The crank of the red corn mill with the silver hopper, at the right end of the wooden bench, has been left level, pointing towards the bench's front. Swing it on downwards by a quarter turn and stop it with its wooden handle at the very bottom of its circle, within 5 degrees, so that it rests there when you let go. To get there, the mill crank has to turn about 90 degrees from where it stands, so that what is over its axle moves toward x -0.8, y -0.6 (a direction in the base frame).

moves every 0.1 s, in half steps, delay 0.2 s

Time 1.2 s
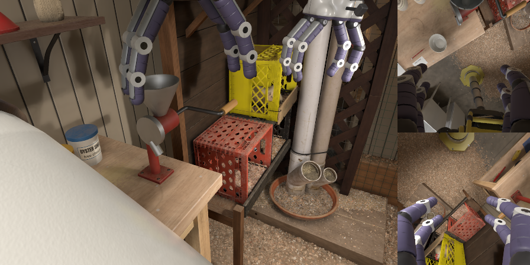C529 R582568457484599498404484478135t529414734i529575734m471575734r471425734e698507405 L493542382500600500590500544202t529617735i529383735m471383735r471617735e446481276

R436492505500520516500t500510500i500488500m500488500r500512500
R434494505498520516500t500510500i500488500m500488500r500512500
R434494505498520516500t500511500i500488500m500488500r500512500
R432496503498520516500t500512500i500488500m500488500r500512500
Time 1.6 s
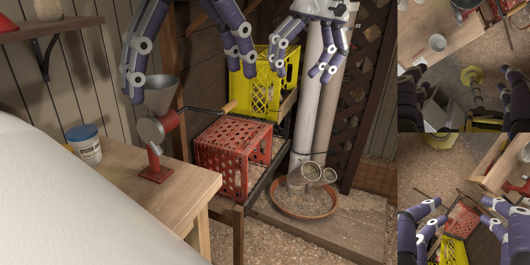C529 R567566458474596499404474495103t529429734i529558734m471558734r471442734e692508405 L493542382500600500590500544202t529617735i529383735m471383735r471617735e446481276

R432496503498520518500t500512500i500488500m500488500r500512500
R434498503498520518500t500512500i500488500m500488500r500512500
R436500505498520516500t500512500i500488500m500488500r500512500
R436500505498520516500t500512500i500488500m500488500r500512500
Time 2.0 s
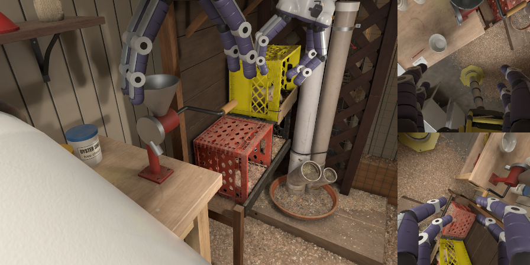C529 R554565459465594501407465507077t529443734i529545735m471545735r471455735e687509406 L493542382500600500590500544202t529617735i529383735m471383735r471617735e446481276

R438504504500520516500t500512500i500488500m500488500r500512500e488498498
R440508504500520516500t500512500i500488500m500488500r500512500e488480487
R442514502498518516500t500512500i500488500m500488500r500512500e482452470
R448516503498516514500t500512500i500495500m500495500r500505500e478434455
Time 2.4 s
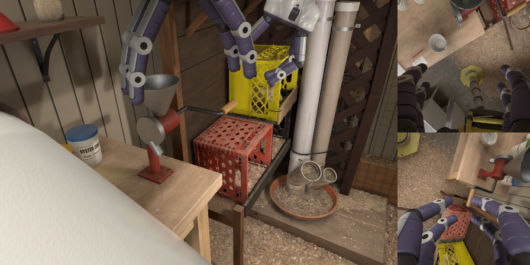C529 R541566460457590505412457522045t529459734i529530735m471530735r471470735e683509405 L493542382500600500590500544202t529617735i529383735m471383735r471617735e446481276

R454520504500516514500t500512500i500495500m500495500r500505500e473432449
R463522507502516514500t500512500i500496500m500496500r500504500e477442453
R471524506500516512500t500502499i500493498m500493498r500507498e478450459
R476524503499514510500t500508496i500482493m500482493r500518493e479460464
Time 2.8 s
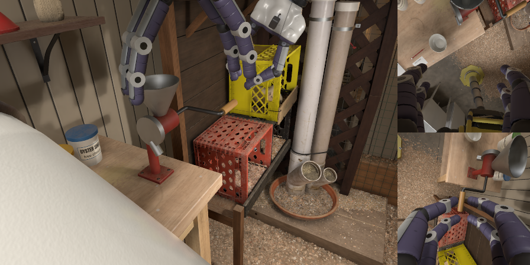C529 R528570461449585509421449534018t529478734i529521735m471521735r471479735e675496396 L493542382500600500590500544202t529617735i529383735m471383735r471617735e446481276

R482524504501514510500t500504499i500495498m500495498r500505498e484466468
R488522504501512508500t500510498i500492497m500492497r500508497e486472472
R494518503501510506500t500499502i500504504m500502503r500498503e491476477
R498508502501506504500t500500502e494482485
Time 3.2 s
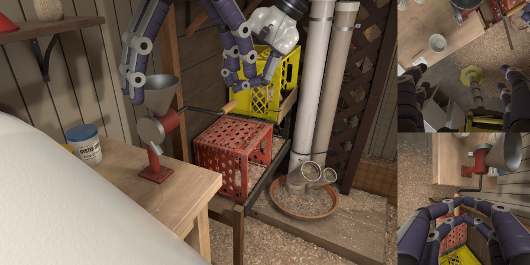C529 R524575462444582514428444542000t529485732i529510731m471512731r471488731e670490389 L493542382500600500590500544202t529617735i529383735m471383735r471617735e446481276

Rt500500502i500502503m500500502r500500502e497492490
Rt500503501i500497501m500497501r500503501
Rt500504500m500496500r500504500
R500502500t500505500
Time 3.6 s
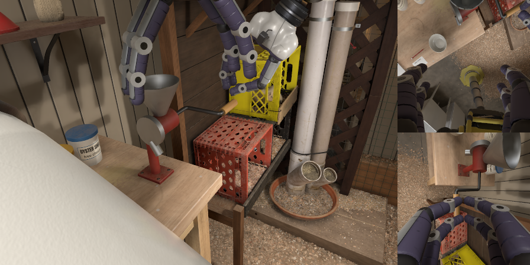C529 R523576462443581515431443543002t529485734i529512734m471513734r471487734e670488388 L493542382500600500590500544202t529617735i529383735m471383735r471617735e446481276

R500510500500500502500t500502499i500496498m500495498r500504498
R502524500t500511495i500483492m500482492r500517492
R504542499503500506500t500505498i500491497m500491497r500509497
R504552499505500507500t500502500i500495499m500495499r500505499
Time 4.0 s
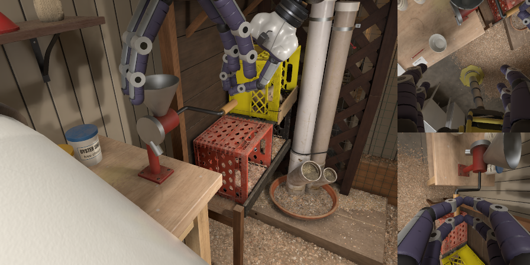C529 R523577462442580515431442543000t529488734i529510735m471511735r471489735e670488388 L493542382500600500590500544202t529617735i529383735m471383735r471617735e446481276

R504558497505500509500t500501499i500496498m500496498
R504560497506500511500i500496498r500505498
R502564498508500513500
R498570500508500513500e508514515
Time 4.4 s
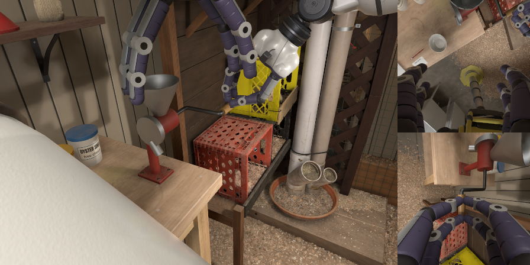C529 R524589462438576519435436541000t529487734i529509734m471511735r471489735e674490390 L493542382500600500590500544202t529617735i529383735m471383735r471617735e446481276

R491572505508498513500r500504498e494518515
R483574510510498515500e487528520
R478570515510500515500m500496498e488540528
R472568518510500517500e487554538
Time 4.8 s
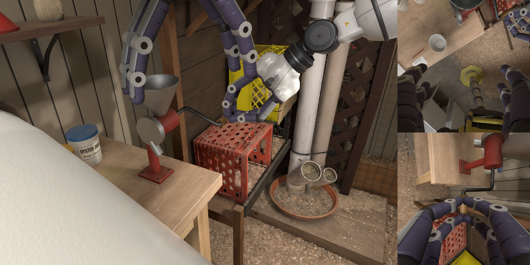C529 R522602463431569522440429537000t529487734i529509734m471511734r471488735e674492393 L493542382500600500590500544202t529617735i529383735m471383735r471617735e446481276

R465562523508500517500
R461558525510500515500i500497499
R457550528510500515500
R455542526510500515500
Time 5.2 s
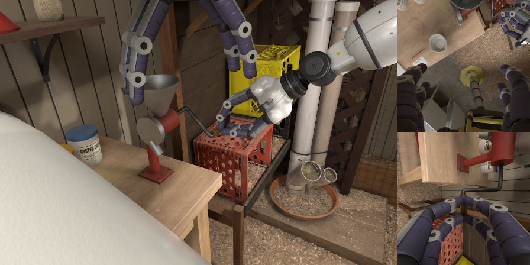C529 R515616468423558528450419531000t529487734i529509734m471510734r471488735e671507402 L493542382500600500590500544202t529617735i529383735m471383735r471617735e446481276

R455534528508500515500
R457526526508500515500t500502499
R461520525508500513500
R464514521506500511500r500505498
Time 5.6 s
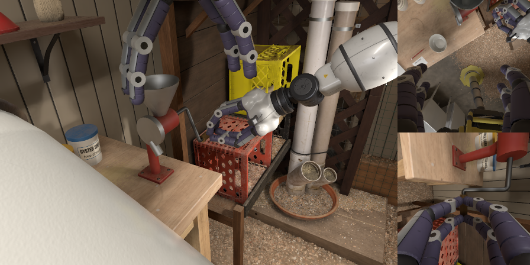C529 R505623474419549531458413526000t529487734i529509734m471510734r471488735e669523410 L493542382500600500590500544202t529617735i529383735m471383735r471617735e446481276

R472508518505500509500
R480506513503500508500
R487504508503500506500m500497499
hold
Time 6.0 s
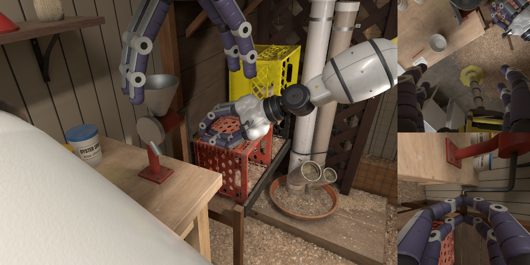C529 R500625477416544533462410523000t529487734i529509734m471510734r471488735e668531413 L493542382500600500590500544202t529617735i529383735m471383735r471617735e446481276

hold
hold
R513498492
R530496484t500501500i500499499m500499500r500503499
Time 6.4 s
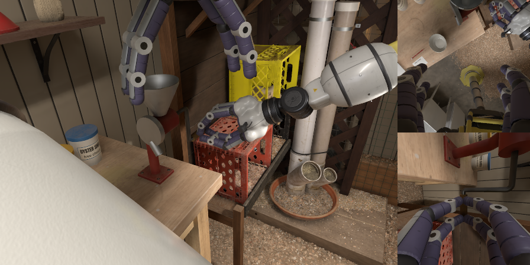C529 R499625478415542533464409522000t529487734i529509734m471510734r471488735e668534414 L493542382500600500590500544202t529617735i529383735m471383735r471617735e446481276

R551492471t500477507i500524507m500523507r500478506
R566488463t500432510i500560510m500560510r500434510
R579488457t500414502i500594502m500594501r500412503
R586488452t500430493i500570497m500572496r500429496
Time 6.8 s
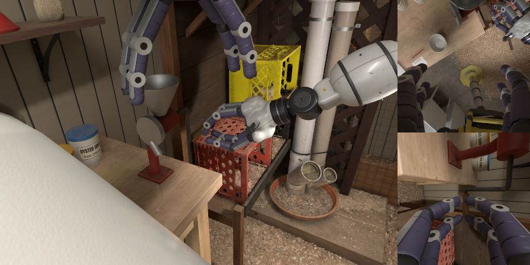C529 R506624474415541534465409522027t529471740i529523739m471524739r471476739e673531414 L493542382500600500590500544202t529617735i529383735m471383735r471617735e446481276

R590488450t500462491i500549490m500548490r500454490
R588488450t500485495r500478493
R582490453t500494498
R571492458t500498499i500503498r500497498
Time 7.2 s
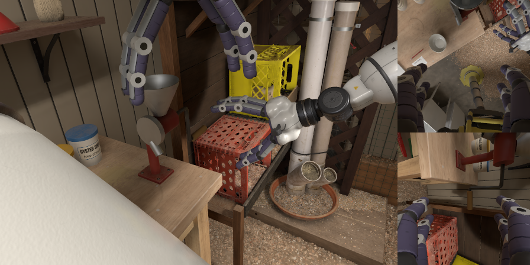C529 R526621463415541534465409522202t529384736i529614737m471615736r471385736e694522412 L493542382500600500590500544202t529617735i529383735m471383735r471617735e445481276

R556492468r500500499
R541496476t500501500m500499500
R522498487
Rt500501500
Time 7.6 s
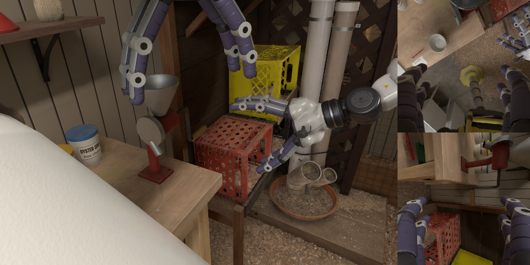C529 R538619456415541534465409522202t529382735i529617735m471617735r471383734e704519411 L493542382500600500590500544202t529617735i529383735m471383735r471617735e445481276

hold
hold
hold
hold
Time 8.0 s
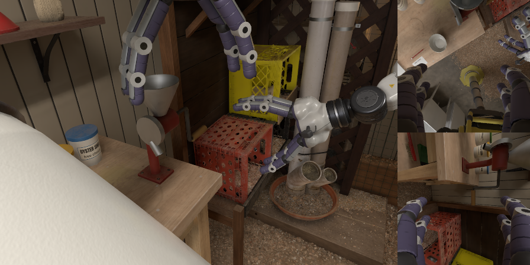C529 R540619455415542533464409522202t529383735i529617735m471616735r471383734e707519410 L493542382500600500590500544202t529617735i529383735m471383735r471617735e446481276

hold
hold
hold
hold
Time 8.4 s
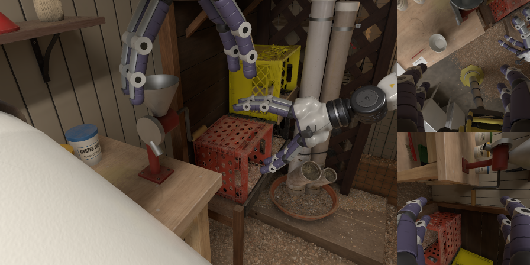C529 R540619455415542533464409522202t529383735i529617735m471616735r471383734e707519410 L493542382500600500590500544202t529617735i529383735m471383735r471617735e446481276

hold
hold
hold
hold
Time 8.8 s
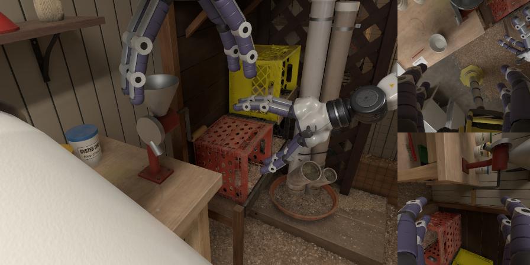C529 R540619455415542533464409523202t529383735i529617735m471616735r471383734e707519410 L493542382500600500590500544202t529617735i529383735m471383735r471617735e446481276

done
